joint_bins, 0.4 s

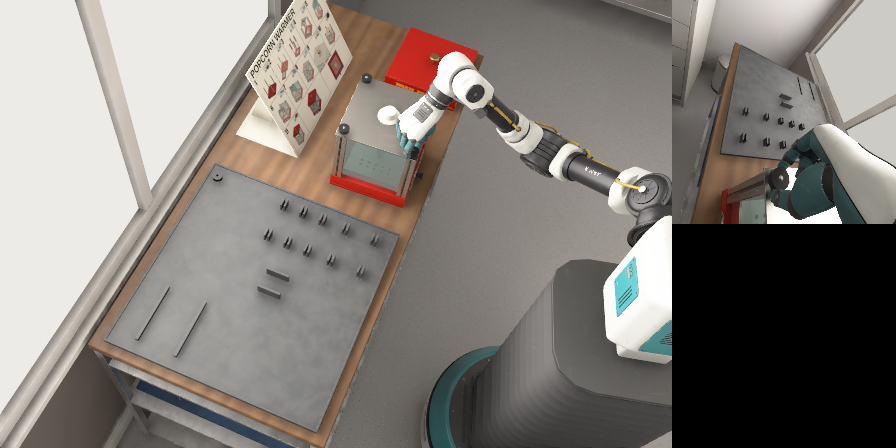R joints 40 43 98 72 -102 -30, 511 -371 235, 0 0 -100, 66 75 0, 11, tips 11 28 125, 16 64 126, 6 44 69, -10 41 63, -22 41 56. Torso joints 342. Base. Camera 656 686 1583, 1 -52 -86, -99 -14 8

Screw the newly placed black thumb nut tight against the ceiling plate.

128 128 128 128 128 128 46 124 110 132 126 145 132 128 128 128 128 128 128 128 128 128 128 128 128 128
